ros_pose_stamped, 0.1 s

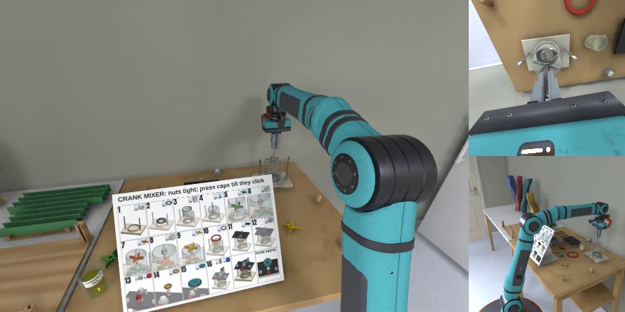R 790 133 995, 0 0 -100, -30 96 0, 6. Base. Camera -66 252 1393, 88 6 -47, 7 -100 -1
pose: {position: {x: 0.7900, y: 0.1332, z: 0.9953}, orientation: {x: 0.150, y: -0.989, z: 0.001, w: 0.002}}
gripper: {position: 0.0065}
base: {forward: 0.0000, left: 0.0000, turn_left: 0.000}

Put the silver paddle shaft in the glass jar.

pose: {position: {x: 0.7901, y: 0.1335, z: 0.9764}, orientation: {x: 0.150, y: -0.989, z: 0.001, w: 0.001}}
gripper: {position: 0.0000}
base: {forward: 0.0000, left: -0.0001, turn_left: 0.000}
